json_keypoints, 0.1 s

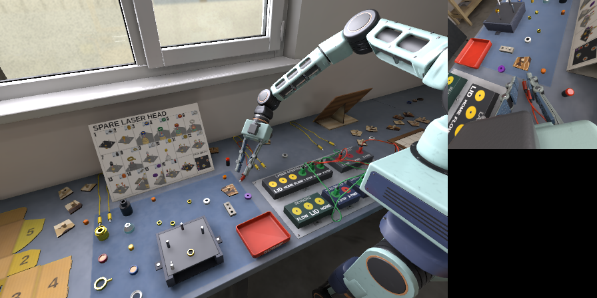R 450 282 49, -37 59 -71, 85 53 0, 24. Base. Camera -118 592 587, 76 -32 -57, -41 -91 -4
{"arm": {"points": [494.1, 211.0, 135.0, 430.9, 270.5, 49.3, 468.1, 293.8, 49.3]}, "base": [0.0, 0.0, 0.000]}

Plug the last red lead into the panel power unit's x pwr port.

{"arm": {"points": [491.6, 211.0, 132.0, 429.5, 271.6, 46.3, 467.1, 294.2, 46.3]}, "base": [0.1, -0.1, 0.000]}
